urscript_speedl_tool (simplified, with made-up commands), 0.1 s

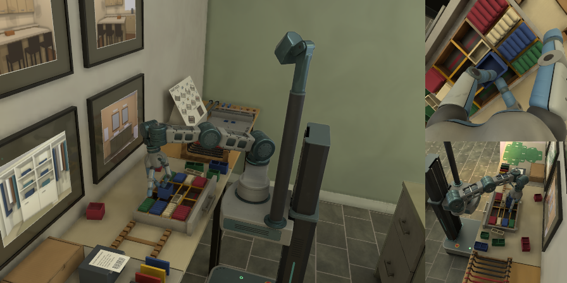R -175 851 1381, 21 97 -13, -94 23 25, 2, tips 0 -11 157, 115 0 145, 0 10 157, -115 0 145. Base. Camera 1749, 3 41 91, 100 -7 0

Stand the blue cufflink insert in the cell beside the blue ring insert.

speedl(in_tool([-0.005, 0.005, 0.032, 0.28, -0.02, -0.02]), a=5)
rq_move(255)
set_thumb([0.000, 0.000, 0.000])
set_index([0.000, 0.000, 0.000])
set_middle([0.000, 0.000, 0.000])
set_ring([0.000, 0.000, 0.000])
set_base([0.000, 0.000, 0.00])
